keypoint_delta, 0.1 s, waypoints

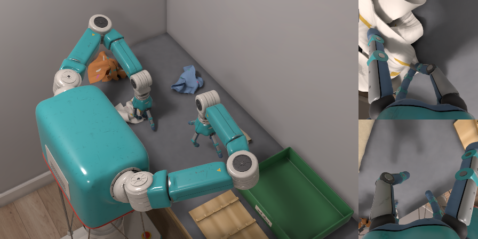R 120 1335 1044, 1 100 0, -82 1 -57, 50, tips 0 -32 123, 96 0 108, 0 32 123, -95 0 110. L -128 1472 1283, 0 100 0, 84 0 55, 0, tips 0 -1 121, 87 0 116, 0 -14 122, -85 0 117. Base. Camera 1484, 1 76 65, 100 -2 0

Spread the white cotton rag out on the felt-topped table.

R500500501502501501495500496i500500500m500500500r498500499 L499500500502501501502501501t500487490i498500502m500522487r504500503 B500500500
